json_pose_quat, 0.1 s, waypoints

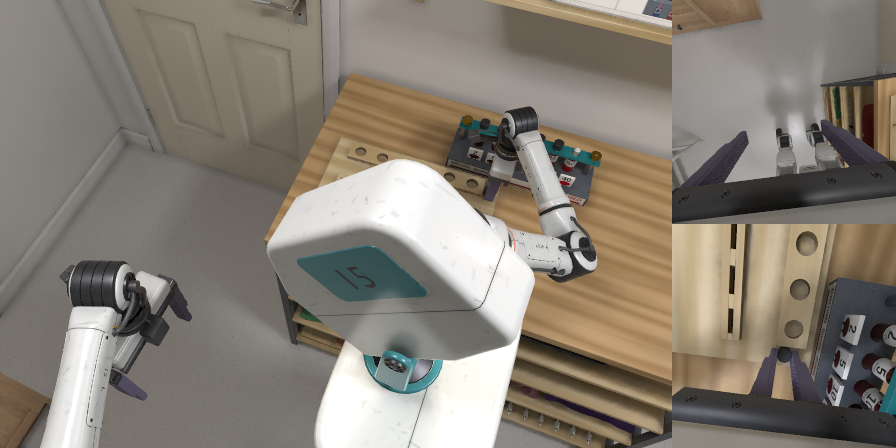R 0 -634 23, 0 0 -100, 2 -100 0, 23. L 432 86 306, 0 0 -100, 0 -100 0, 128. Base. Camera 67 234 1172, 19 -47 -86, -93 -38 0
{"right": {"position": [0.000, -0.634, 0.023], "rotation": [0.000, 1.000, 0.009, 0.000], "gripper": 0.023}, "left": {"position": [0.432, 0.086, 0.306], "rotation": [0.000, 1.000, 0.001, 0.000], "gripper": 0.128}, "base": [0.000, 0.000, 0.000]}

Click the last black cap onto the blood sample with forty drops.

{"right": {"position": [-0.006, -0.640, 0.041], "rotation": [0.001, 1.000, 0.005, 0.000], "gripper": 0.000}}
